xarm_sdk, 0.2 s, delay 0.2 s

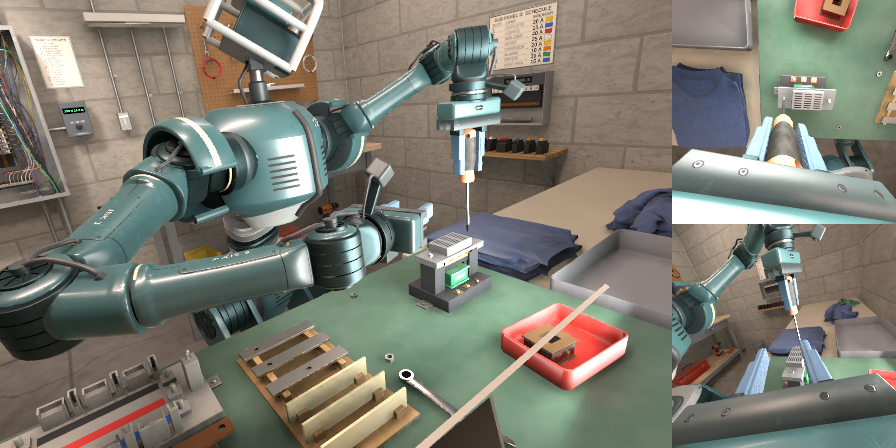R 398 -74 220, -4 100 -5, 100 4 0, 44. L 421 135 245, 0 0 -100, -48 -88 0, 33. Base. Camera 643 -582 401, -58 75 -33, 81 58 -10
right.set_servo_cartesian([398.0, -73.9, 220.1, -177.4, -87.0, 89.6])
right.set_gripper_position(342)
left.set_servo_cartesian([421.2, 134.9, 245.4, 179.8, 0.0, -28.6])
left.set_gripper_position(253)
base.move(0.0, 0.0, 0.0)

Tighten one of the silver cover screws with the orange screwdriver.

right.set_servo_cartesian([398.0, -73.8, 220.2, -177.4, -86.9, 89.5])
left.set_servo_cartesian([423.2, 133.9, 248.0, 179.8, 0.0, 24.5])
left.set_gripper_position(0)
base.move(-0.1, -0.1, 0.0)
